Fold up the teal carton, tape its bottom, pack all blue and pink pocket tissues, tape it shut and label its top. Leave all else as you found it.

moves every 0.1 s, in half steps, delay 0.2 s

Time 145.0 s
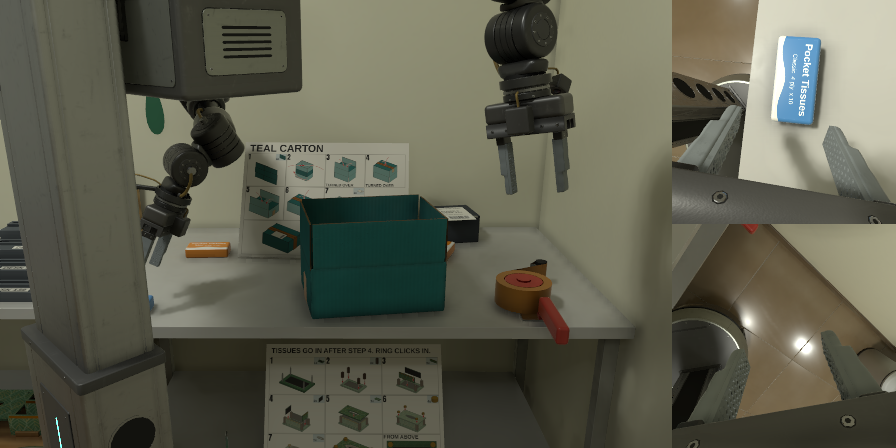C518 R568551459515598489577481440063e583453422 L400605523461591489509515598072e420526589

L484506502e508508490
L494502502504498499500
hold
hold
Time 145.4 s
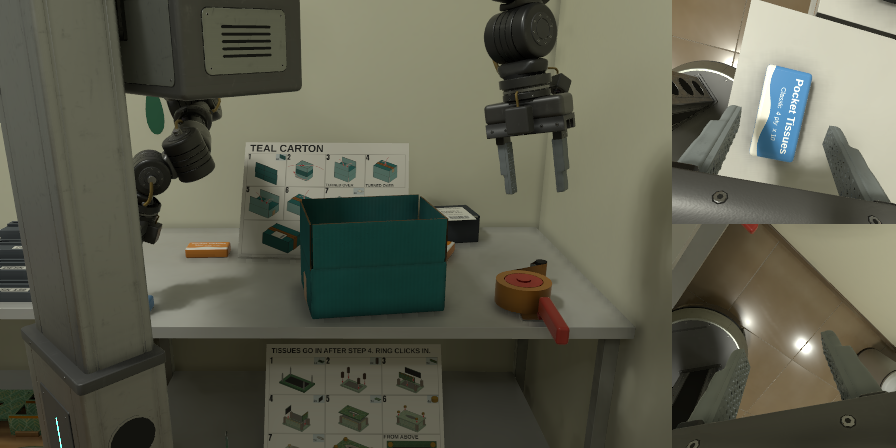C518 R568551459515598489577481440063e583453422 L390608524466594499499500600072e418531584

hold
hold
L498538501
L496574499
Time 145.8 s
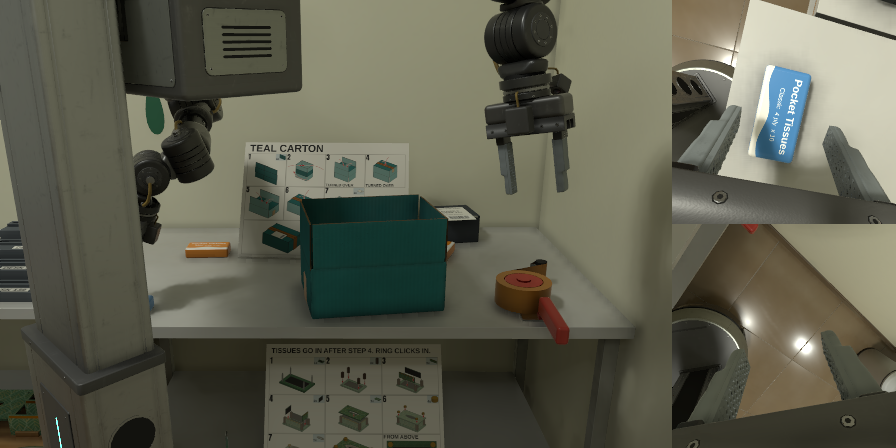C518 R568551459515598488577481440063e583453422 L390608524466594500499500600072e419531584

L494592500e423526489
L496580499500500500466e424526485
L496550501e444518490
hold
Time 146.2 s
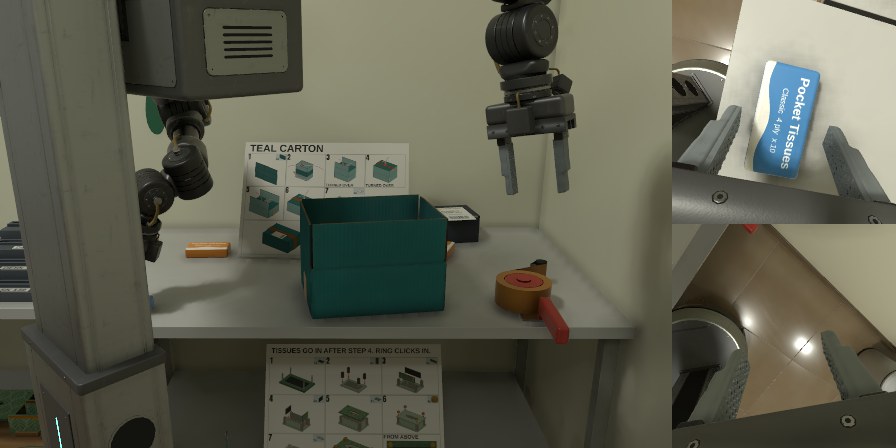C518 R568551459515598489577481440063e583453422 L390619524466594500500500600072e410534583

L504502499499500498500
hold
L500500500
hold
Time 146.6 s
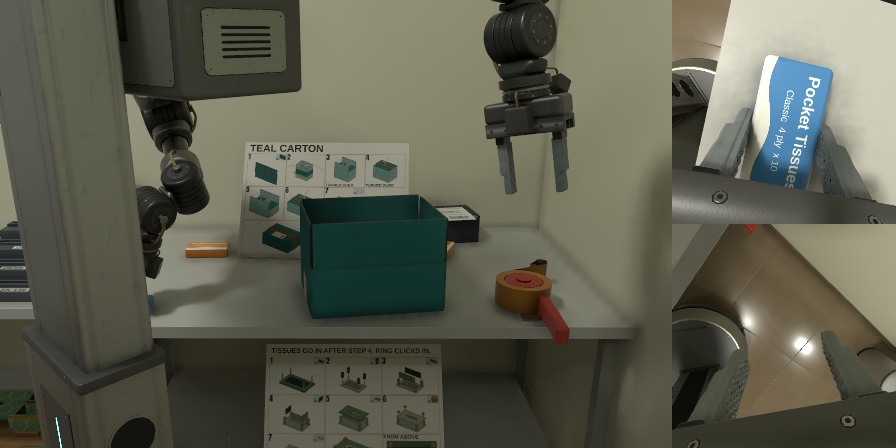C518 R568551459515598489577481440063e583453422 L389625524466594500500500600052e404537581

hold
L500494500
L511464501494506502500
L522432505489512505500
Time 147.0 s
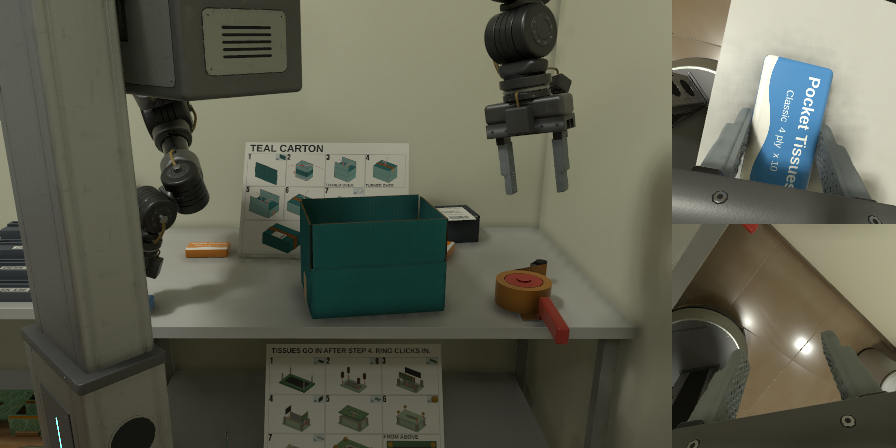C518 R568551459515598489577481440063e583453422 L389625524466594500500500600052e403537582

L546418509479520507500e562456533
L568422513473526509500e589438539
L596428520469534506500e599422540
L613432522466538505500e592418536
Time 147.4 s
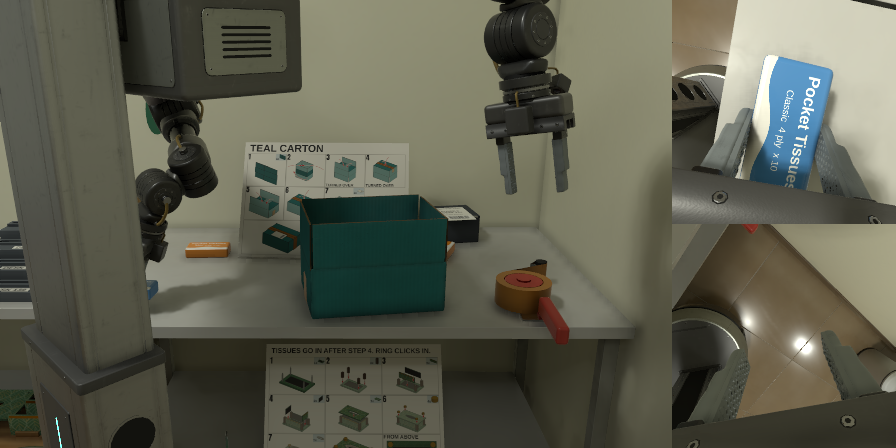C518 R568551459516598488577481440063e583453422 L393615524464593496506507600052e409532585

L624430524469540500500e600408528
L624428524474538496500e601402521
L624424524480540493500e594406511
L624422524481540492500e593398501
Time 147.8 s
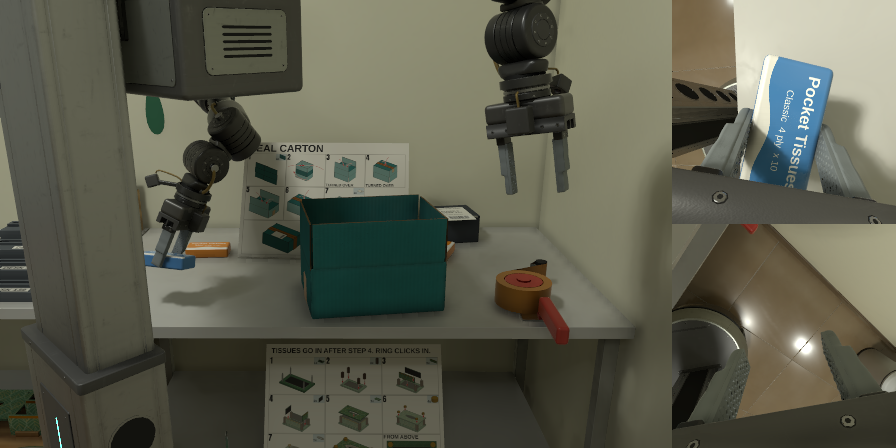C518 R568551459515598488577481440063e583453422 L414601529459590486529528591052e427516592

L622422524488542493500e599388491
L622424526492544492500e594390480
L624426524496546491500e596386463
L628430523500548492500e594390449
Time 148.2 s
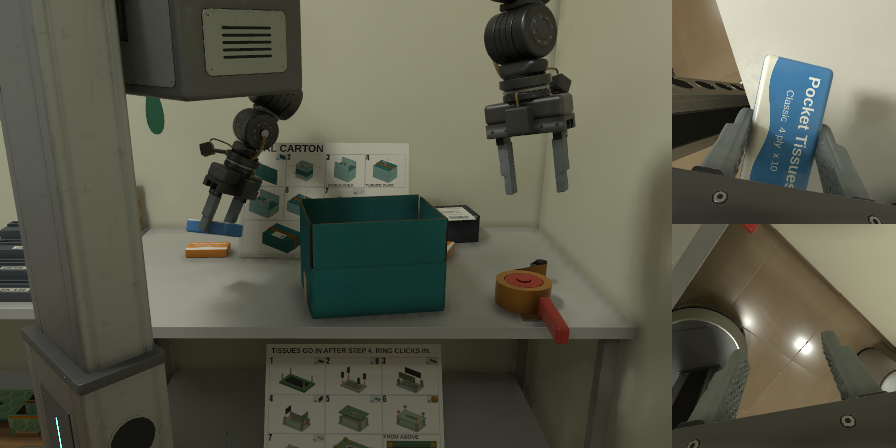C518 R568551459516598488577481440063e583453422 L435588533460590485551536578052e447496593

L632442523506550490500e596402432
L638454522510552491500e595408413
L643474525514554490500e592424400
L643488527518554489500e581446392
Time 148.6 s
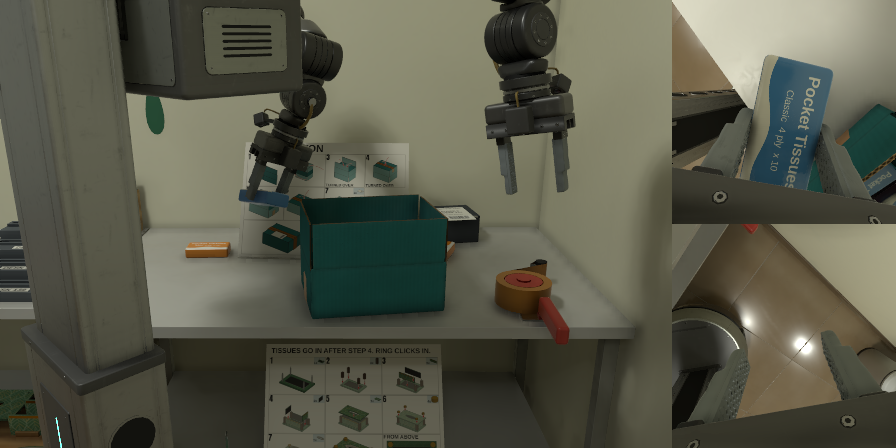C518 R568551459515598488577481440063e583453422 L462573538462593497577533554052e465475584

L633506527520550491500
L616516526520544491500
L584516520516532492500e534516440
L552512516511520493500
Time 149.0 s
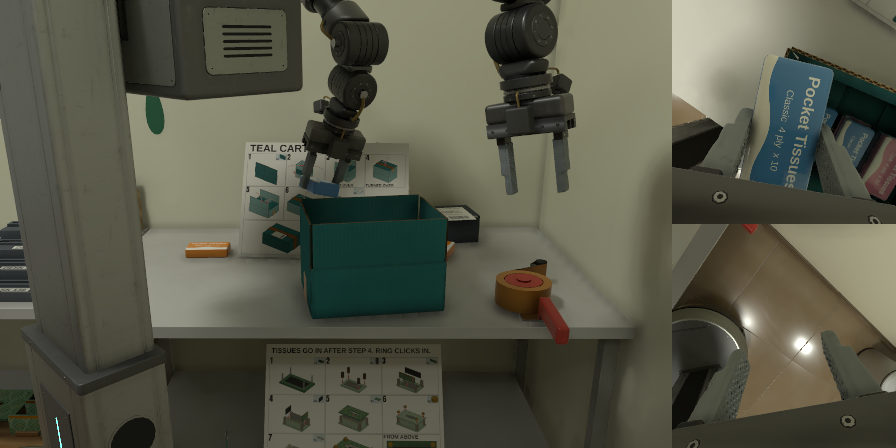C518 R568551459515598488577481440063e583453422 L490570543470593519593524526052e481464564

L523506509505510497500
hold
hold
hold
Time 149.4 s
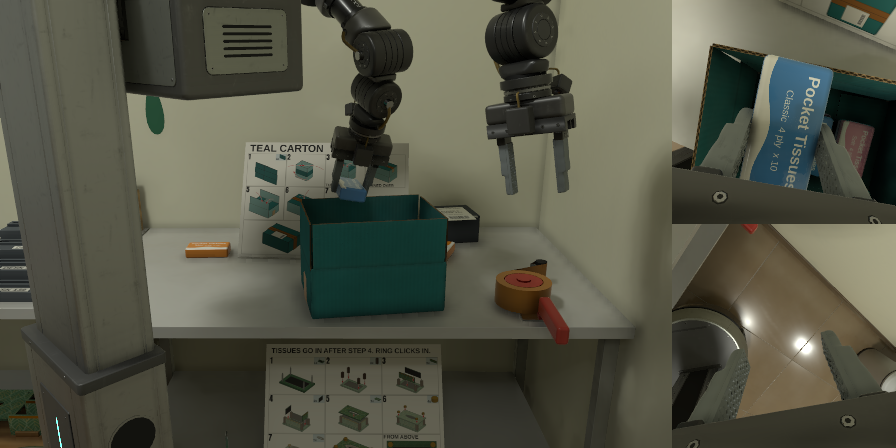C518 R568551459515598489577481440063e583453422 L502572546478592531597519512052e485467555

hold
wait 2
L496502501
hold
hold
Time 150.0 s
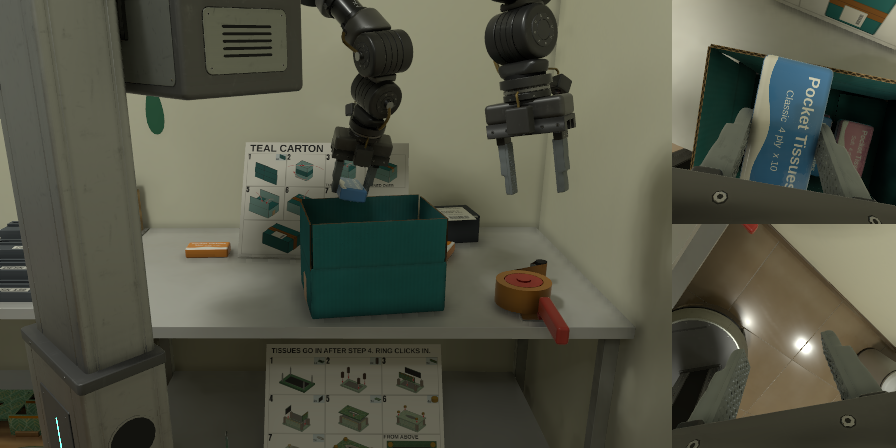C518 R568551459515598488577481440063e583453422 L502572546478592531597519512052e486467555

hold
L491542498
L483586496
L476614496e495610495
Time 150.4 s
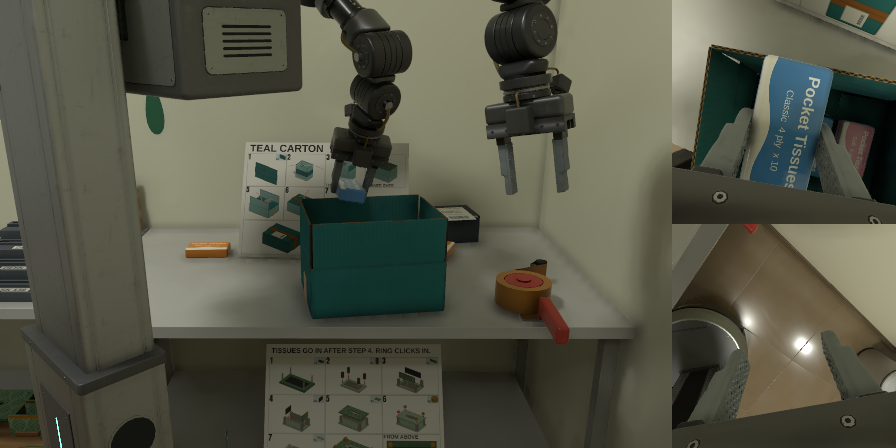C518 R568551459515598489577481440063e583453422 L502573546478592531597519512052e485467555

L479610497e482614503
L479604499e479608499
L481594499501500498500e478596493
L483582498e477584491
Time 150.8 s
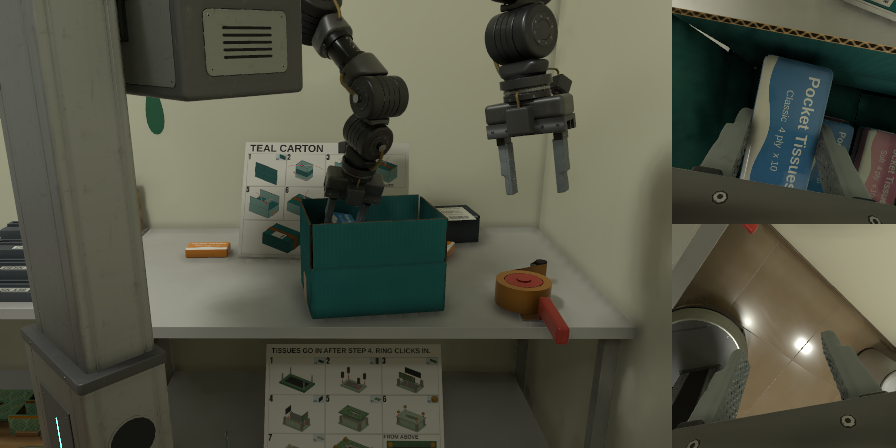C518 R568551459515598489577481440063e583453422 L498594545477592531597520512052e484485554

L487568497501500498511e477572491
L491542498500500500500e484546494
hold
hold
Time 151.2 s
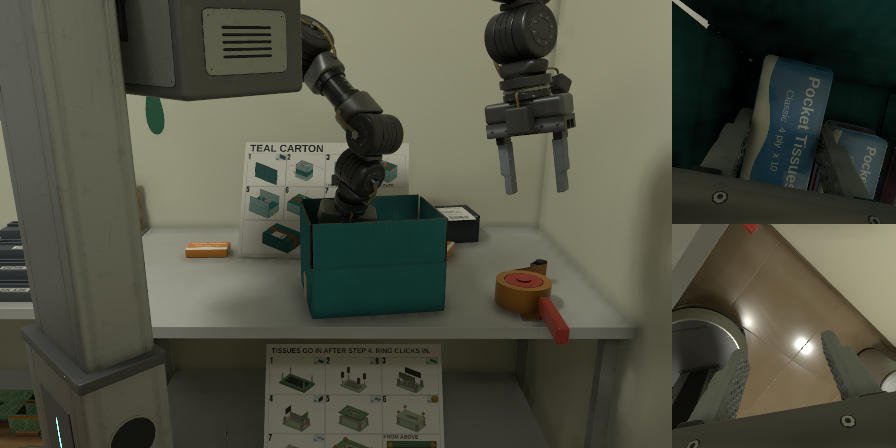C518 R568551459515598489577481440063e583453422 L495609545478592532597519513059e480502553

L502492499
L508462500
L515424502
L522390505
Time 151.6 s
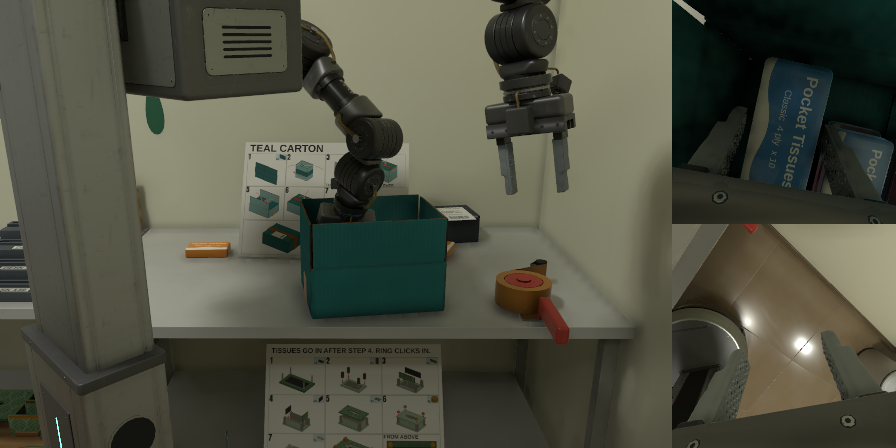C518 R568551459515598488577481440063e583453422 L495609545478592532597519513063e479504552

L524376504e523392519
L524374504e525376508
L521384503e520378499
L515414500e511408495
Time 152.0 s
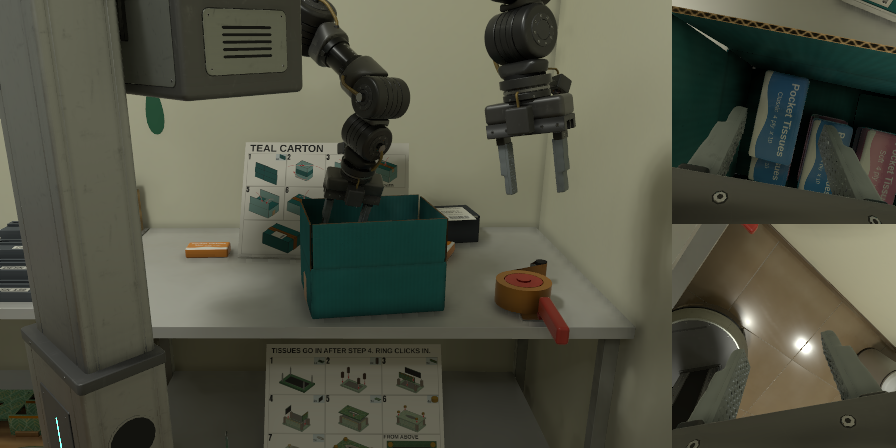C518 R568551459515598488577481440063e583453422 L499588546478592532598519512063e482490557

L508444500e508432490
L502474501e506462490
hold
hold
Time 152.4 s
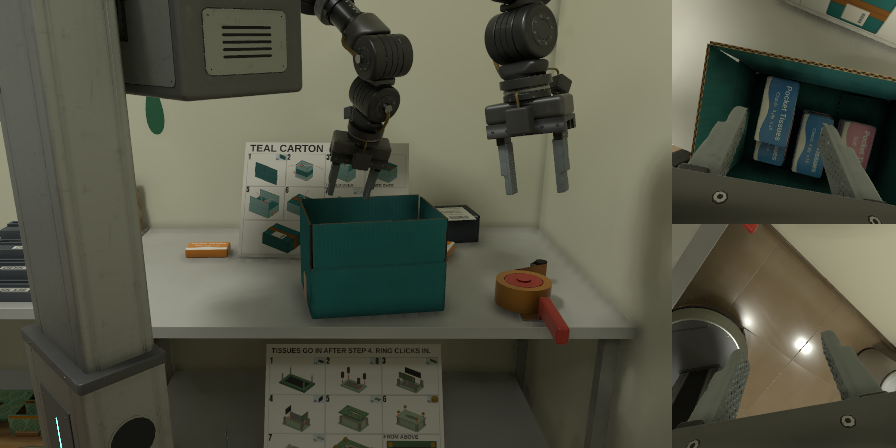C518 R568551459515598489577481440063e583453422 L502573546478592532597519512063e485471556

hold
hold
R484506552501490504540 L480492487466508495460
R469514605500478506540 L461484471431518489460
R457520644500472508540 L448482466411520478460
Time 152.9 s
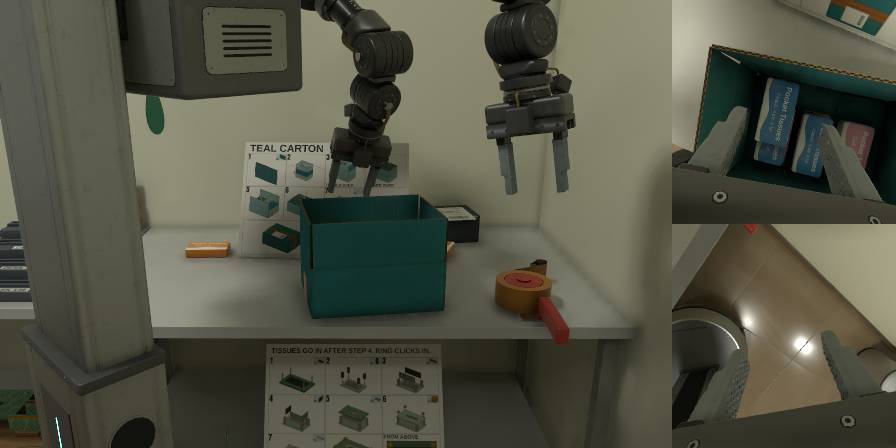C518 R568551459515598488577481440063e583453422 L502572546478592532597519513063e485469556

R455518652500470506540e477512634 L441490466409518470460
R455518646500472508530e469512626 L437496456413512459460
R459518637502470508500e459514622 L440498443419506451500
R461522630504472509500e456520611 L443498438429496440500e281608596
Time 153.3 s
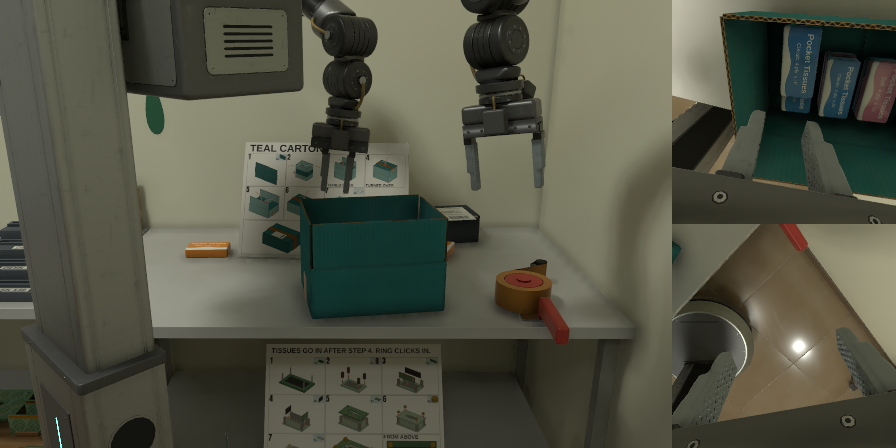C518 R562554482512599491587485453094e581455445 L493570539491598485599508493026e463468586

R462520634504470507500 L449496445439488433500e274616561
R462522638504470507500 L452496459454478425500e276614527
R458522641504470507500 L459498476470470425500e290612495
R460524639504468507500 L466502490490462428500e314604470
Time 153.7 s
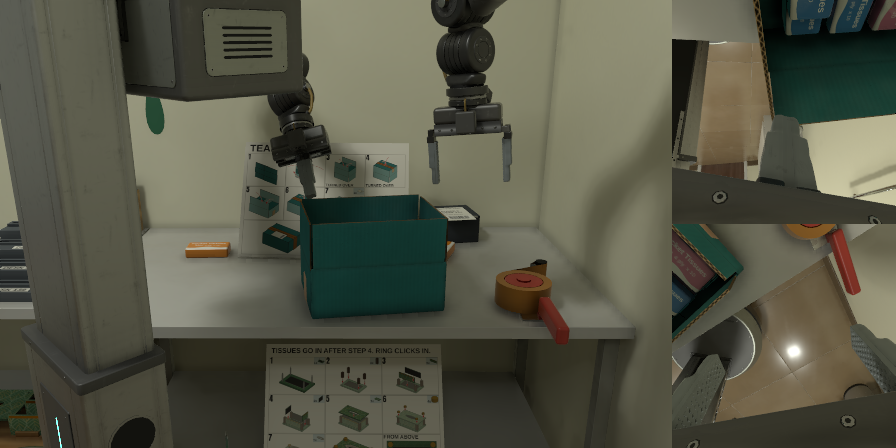C518 R554558509508599494595490471109e572458468 L483570529524577442595469498000e423487606

R461530630504464507500 L477508500506458436500
R465544610506464507500 L486516508521456447500
R467564589506468507500 L491526513533456458500
R469588562505474505500 L491536515540456473500
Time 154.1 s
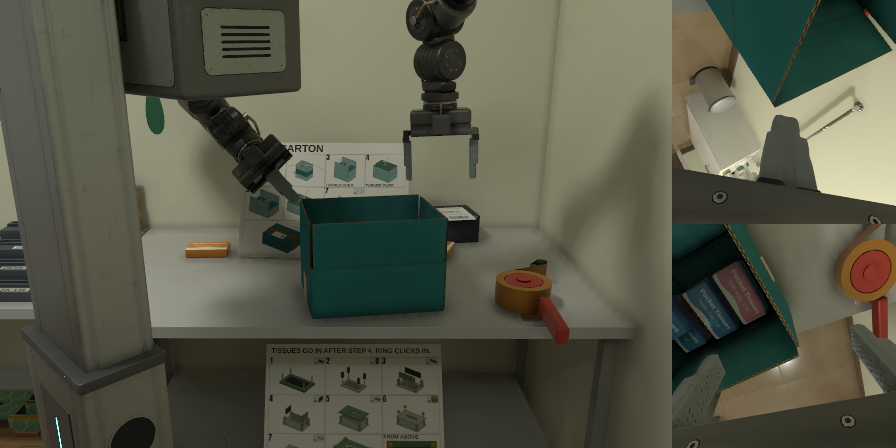C518 R546563536504600496600496492109e558464487 L476570526567550445568430520000e388507602

R469608539505482503500 L493546512544456485500
R467626515502490501500 L493558506542460495500
R469626500 L496568501538462504500e497604400
R480588493 L506580498534466510500e516594403
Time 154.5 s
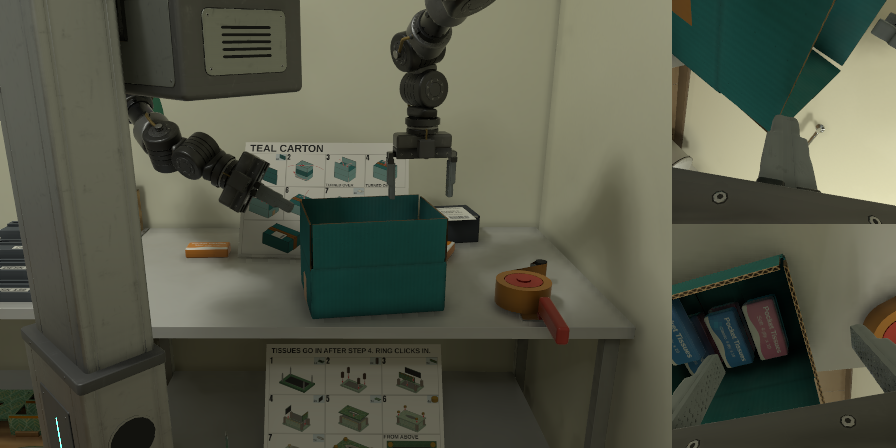C518 R539579550500600499599500511109e545477498 L474577528588543478547413517000e375525589

R495538497502504499500 L514582496526474512500e527580414
R503508510504524499500e495522497 L516558498515484509500e525550444
R502506522504548499500e485530500 L515526500
R500504531504562499500 L511502503
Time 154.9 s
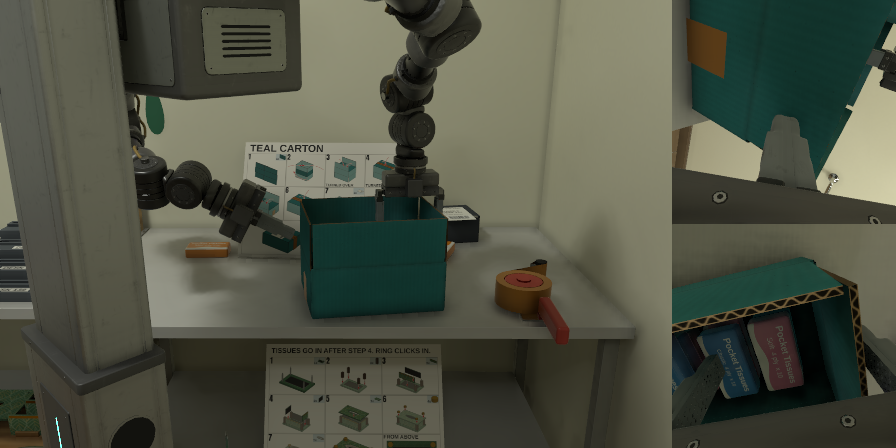C518 R534596550500600500599500512109e538490501 L475591528587548506548412507000e377542571

R496506532502560499500 L509498502
R490506519502540499500 L507498502
R487504505 L509498502
R491502498 L523498502
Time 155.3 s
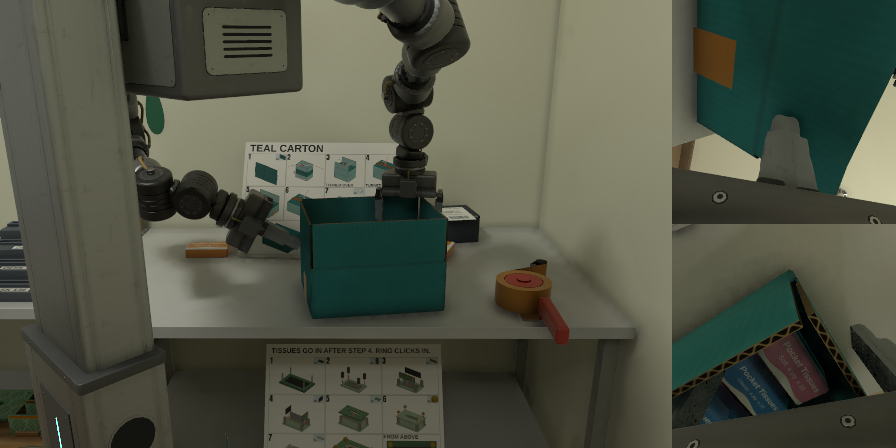C518 R534597555500600502598500481109e534495502 L477594528586550510549413506000e380545568

L540498502
L555496506
L560494509
L554504509
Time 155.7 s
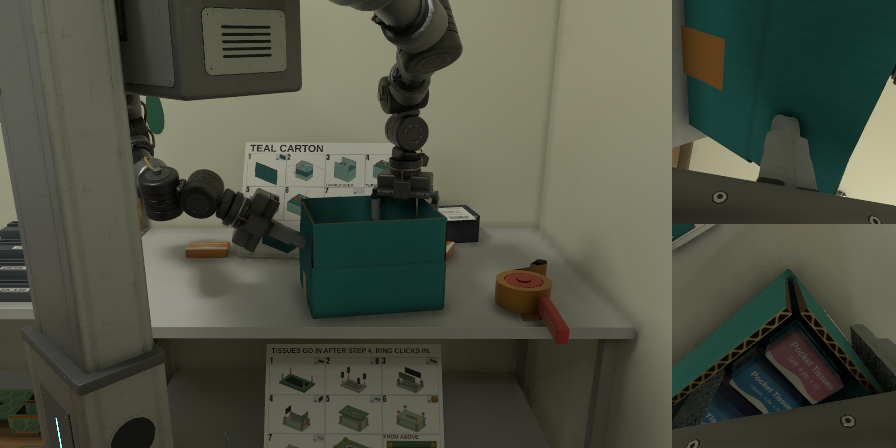C518 R533597556501600502595500470110e532496502 L481594529586550511549413507000e383545568

L541520506
R494496500 L531530506
R500484500 L522534505
R502442501502502506500 L513530503502500499500
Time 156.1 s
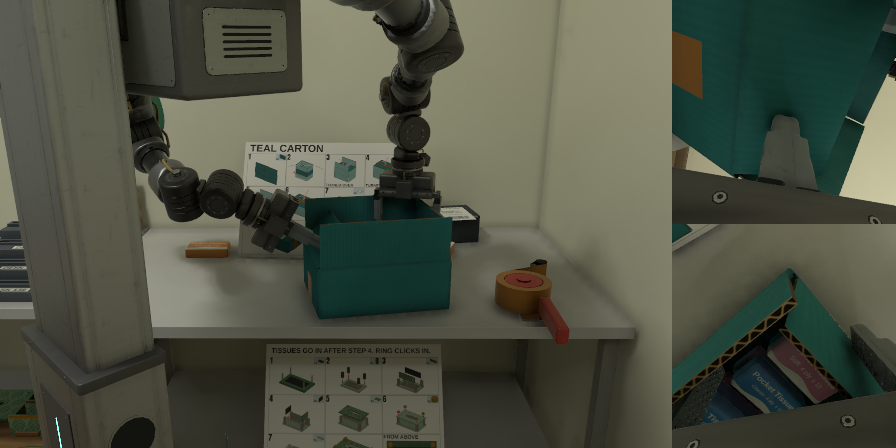C518 R534597556502600503596499470110e533496502 L490595530586550510550414507000e389546569

R499406502504502509500 L507524502
R477418500507502511500 L504516501
R450464492506498509500
R430506477508474508500
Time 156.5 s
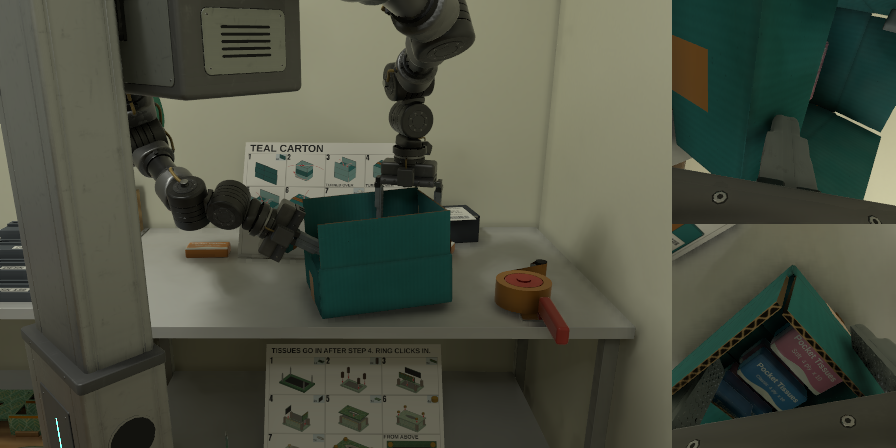C518 R534591557500600504596501471110e539490500 L492599531586550511549413507000e392547567

R423522464512446505500
R433536456507436504500
R455534460503444503500
R518500473501468502500
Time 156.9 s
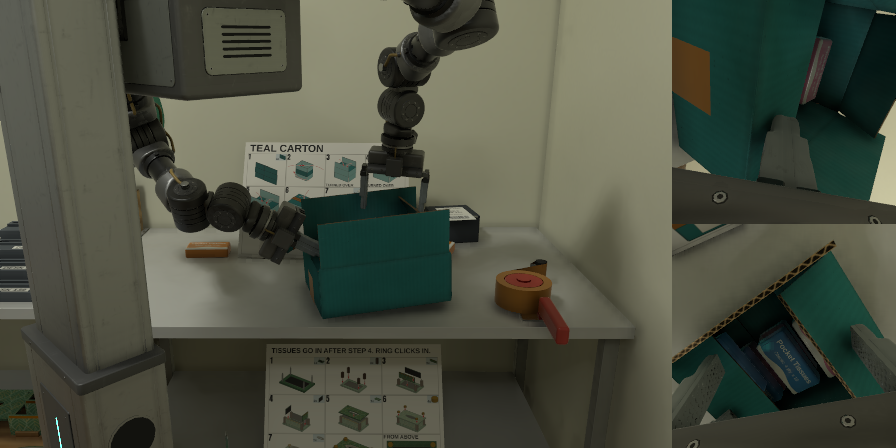C518 R525584555495599509598507480110e546488496 L492601531586550511549413506000e392548567

R572462475499486498500
R580458444
R540484409
R485514417499502504500
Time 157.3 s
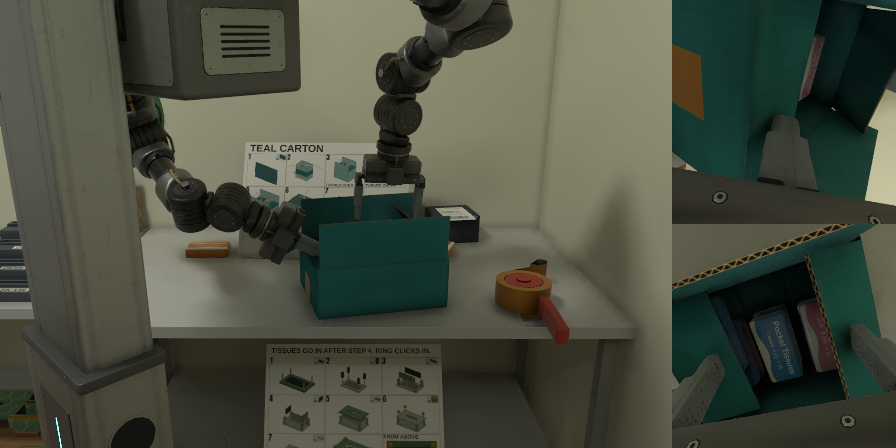C518 R524585548492599510599506513109e551486492 L492601530586549511549413506000e392548567

R447528456
R435540488497500505500
R441548497e471534522
R454558499499500498500
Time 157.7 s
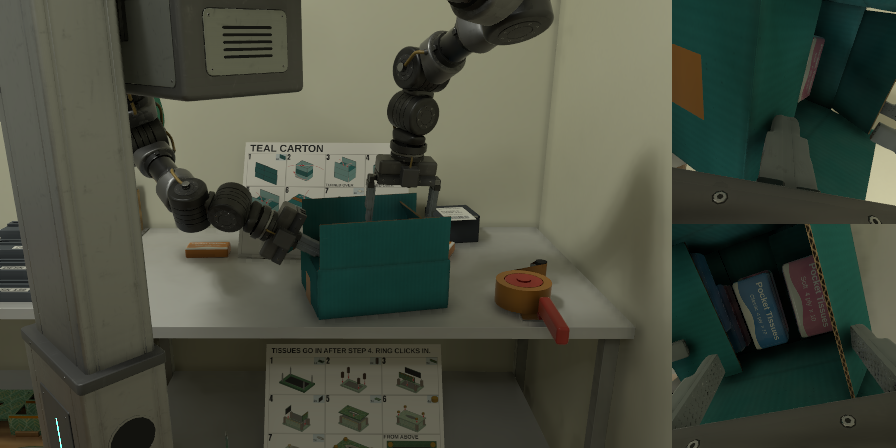C518 R527585534491599510599507513110e560486483 L493601530586550511549413506000e392548567

R462564497502500493500
R474564496501500489500
R483558498501500487500
R492538500
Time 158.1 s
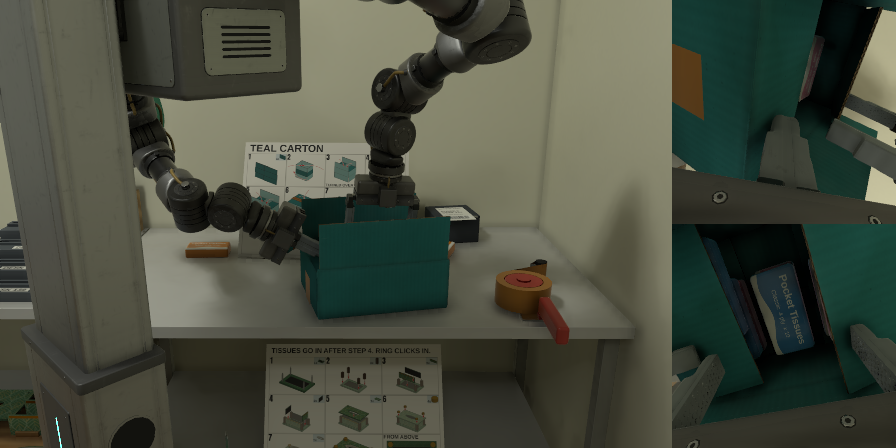C518 R517594533492599509599507512110e554493487 L493601530586550511549413506000e392548567

R496518501501500498500
hold
hold
L487458499515510509500e498484523
